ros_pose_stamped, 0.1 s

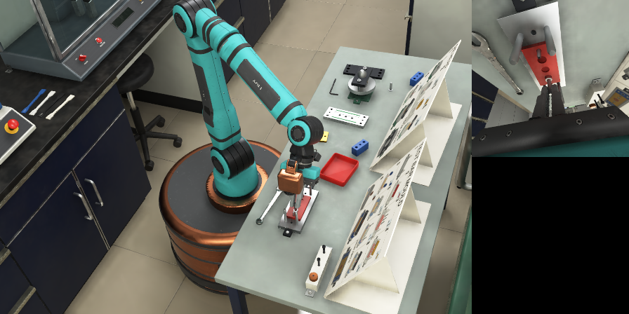R 527 -204 61, 14 -48 -86, 96 27 0, 6. Camera 1250 -1071 1370, -53 49 -69, 75 64 -13
pose: {position: {x: 0.5267, y: -0.2036, z: 0.0609}, orientation: {x: 0.582, y: 0.770, z: -0.158, w: 0.207}}
gripper: {position: 0.0065}

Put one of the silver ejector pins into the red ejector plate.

pose: {position: {x: 0.5264, y: -0.2036, z: 0.0552}, orientation: {x: 0.582, y: 0.770, z: -0.158, w: 0.207}}
gripper: {position: 0.0000}
